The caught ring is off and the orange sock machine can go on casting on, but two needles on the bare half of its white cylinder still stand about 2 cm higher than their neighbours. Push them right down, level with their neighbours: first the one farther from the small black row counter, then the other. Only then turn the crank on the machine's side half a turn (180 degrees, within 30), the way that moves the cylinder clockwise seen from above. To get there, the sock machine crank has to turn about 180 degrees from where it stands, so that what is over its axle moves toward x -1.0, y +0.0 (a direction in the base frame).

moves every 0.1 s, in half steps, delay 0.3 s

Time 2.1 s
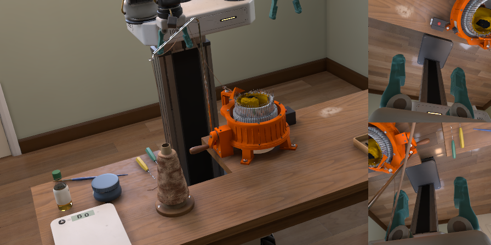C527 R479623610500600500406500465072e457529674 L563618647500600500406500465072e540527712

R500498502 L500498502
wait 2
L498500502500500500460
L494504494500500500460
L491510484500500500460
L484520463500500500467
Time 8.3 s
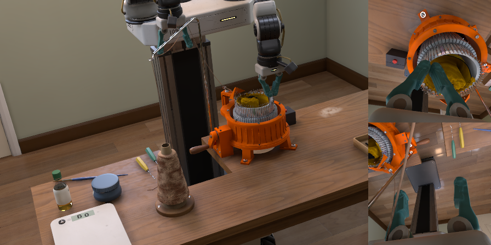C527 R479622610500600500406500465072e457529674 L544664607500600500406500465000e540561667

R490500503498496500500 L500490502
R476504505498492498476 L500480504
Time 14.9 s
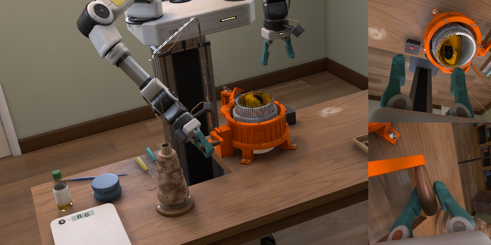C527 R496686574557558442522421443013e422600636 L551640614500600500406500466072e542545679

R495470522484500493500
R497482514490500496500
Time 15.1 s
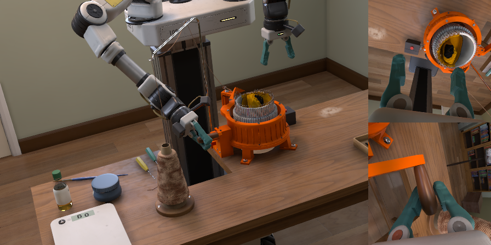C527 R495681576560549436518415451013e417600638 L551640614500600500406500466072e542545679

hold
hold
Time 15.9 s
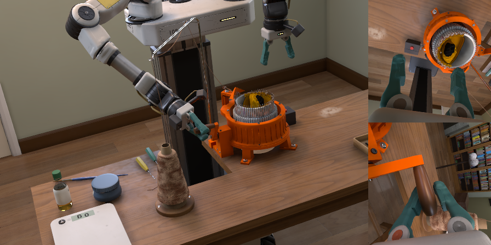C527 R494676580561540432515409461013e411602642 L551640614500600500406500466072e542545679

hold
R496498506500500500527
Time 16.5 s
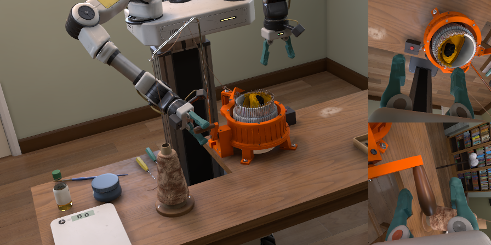C527 R493676580561540432515409460070e411602642 L551640614500600500406500466072e542545679

R451452556
R458454548
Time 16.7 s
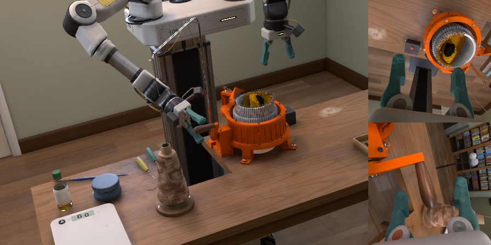C527 R491674583561540432514409460072e409600644 L551640613500600500406500466072e542545679

R470464535
R485478519
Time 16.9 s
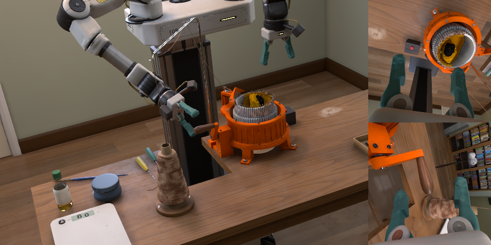C527 R486670588561540431515409460072e404596647 L551640614500600500406500466072e542545679

R496488510
hold
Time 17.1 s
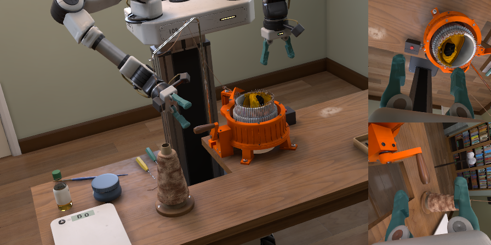C527 R482666593561540432515409460072e400591652 L551640614500600500406500466072e542545679

hold
hold
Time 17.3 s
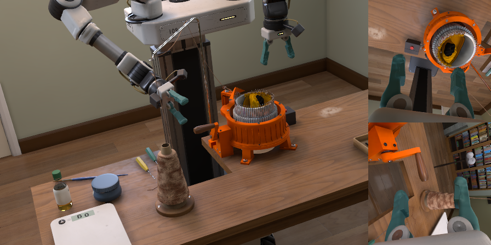C527 R481664594561540432515409460072e398589654 L551640614500600500406500466072e542545679

hold
hold
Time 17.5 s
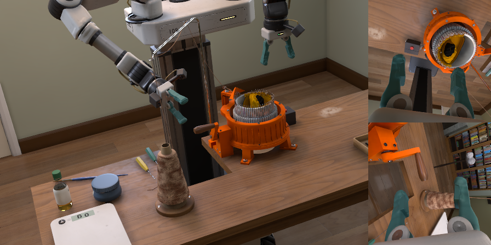C527 R480664594561540432515409460072e398588654 L551640614500600500406500466072e542545679

hold
hold
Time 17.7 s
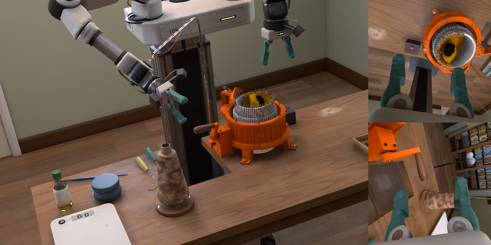C527 R480664594561540432514409460072e398588655 L551640614500600500406500466072e542545679

hold
hold
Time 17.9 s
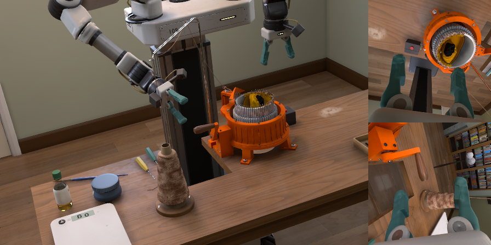C527 R480664594561540432514409460072e398589655 L551640614500600500406500466072e542545679

hold
R502498502
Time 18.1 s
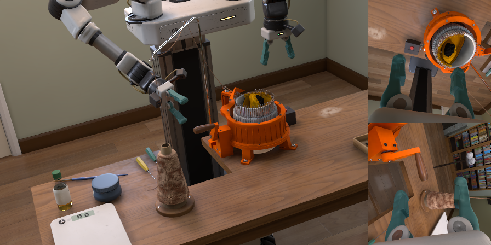C527 R480664594561540432514409460072e398589655 L551640614500600500406500466072e542545679

done
